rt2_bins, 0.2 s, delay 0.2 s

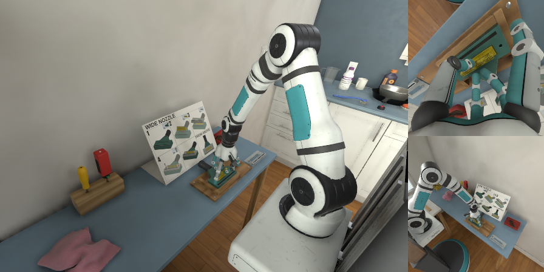R 458 -191 78, 4 1 -100, 100 -1 4, 18, tips 0 -18 147, 90 -29 145, 10 13 146, -10 14 146, -91 -29 145. Base. Camera 49 496 753, 52 -67 -53, -75 -65 8

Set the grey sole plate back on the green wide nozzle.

0 122 96 136 119 120 127 216 128 128 128 131 127 126 128 128 128 128 128 128 125 127 125 128 128 128
